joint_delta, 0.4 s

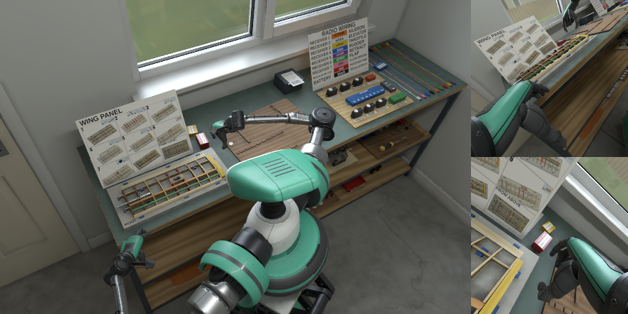R joints 101 84 -92 123 59 -72 68, 489 -336 945, 0 6 -100, 93 -38 -2, 42, tips 15 8 119, 15 86 122, 6 44 74, -10 40 66, -22 39 59. L joints 53 85 -62 118 124 -36 -42, 423 205 872, -4 -35 -93, -62 74 -26, 96, tips 15 12 123, 21 -106 124, 4 -106 125, -13 -107 122, -28 -104 102. Torso joints 222. Base. Camera -158 571 2106, 35 -57 -75, -83 -56 4

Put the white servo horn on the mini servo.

R491547508482516522435487t500509487i501489486m500500500l500500499 L500500500500499500501500 B500500500
